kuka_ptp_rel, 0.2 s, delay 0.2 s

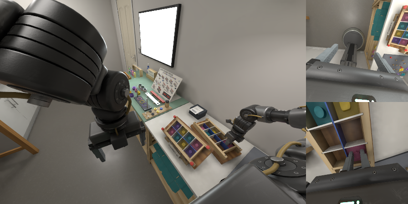R joints 42 91 -78 90 -55 1 94, 278 -676 930, 0 1 -100, -8 -100 -1, 20. L joints 137 -1 -95 120 -58 36 -140, 316 -20 1285, 0 0 -100, 0 -100 0, 110. Torso joints 878. Base. Camera 130 -36 1588, 73 -32 -60, -40 -91 0

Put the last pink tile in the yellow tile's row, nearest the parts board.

R: PTP_REL {A1 -0.52, A2 -0.41, A3 -0.42, A4 -0.51, A5 0.94, A6 0.02, A7 -0.12}
R: GRIP(0.3)
